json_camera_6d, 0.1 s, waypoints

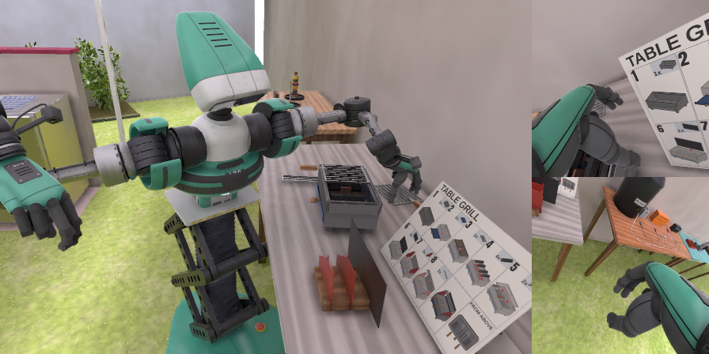R -340 96 552, -2 89 45, 87 24 -44, 32, tips 15 23 124, 24 71 126, 6 71 125, -10 41 66, -21 40 60. L 418 52 1024, 7 87 49, -87 29 -40, 83, tips 15 2 125, 24 -96 125, 6 -96 125, -10 -40 66, -21 -39 59. Base. Camera 709, 2 -89 -45
{"right": {"position": [-0.340, 0.096, 0.552], "rotation": [0.499, -0.382, 0.778, 0.866, 0.240, -0.438], "gripper": 0.032, "thumb": [0.015, 0.023, 0.124], "index": [0.024, 0.071, 0.126], "middle": [0.006, 0.071, 0.125], "ring": [-0.010, 0.041, 0.066], "little": [-0.021, 0.040, 0.060]}, "left": {"position": [0.418, 0.052, 1.024], "rotation": [0.493, 0.401, -0.772, -0.868, 0.293, -0.402], "gripper": 0.083, "thumb": [0.015, 0.002, 0.125], "index": [0.024, -0.096, 0.125], "middle": [0.006, -0.096, 0.125], "ring": [-0.010, -0.040, 0.066], "little": [-0.021, -0.039, 0.059]}, "base": [0.000, 0.000, 0.000]}

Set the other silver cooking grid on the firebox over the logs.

{"right": {"position": [-0.340, 0.096, 0.552], "rotation": [0.499, -0.381, 0.778, 0.866, 0.240, -0.438], "gripper": 0.033, "thumb": [0.015, 0.023, 0.124], "index": [0.024, 0.071, 0.126], "middle": [0.006, 0.070, 0.125], "ring": [-0.010, 0.041, 0.065], "little": [-0.021, 0.040, 0.060]}, "left": {"position": [0.442, 0.052, 1.051], "rotation": [0.630, 0.354, -0.691, -0.774, 0.359, -0.521], "gripper": 0.082, "thumb": [0.015, 0.002, 0.125], "index": [0.024, -0.096, 0.125], "middle": [0.006, -0.096, 0.125], "ring": [-0.010, -0.041, 0.066], "little": [-0.022, -0.040, 0.059]}, "base": [0.000, 0.000, 0.000]}
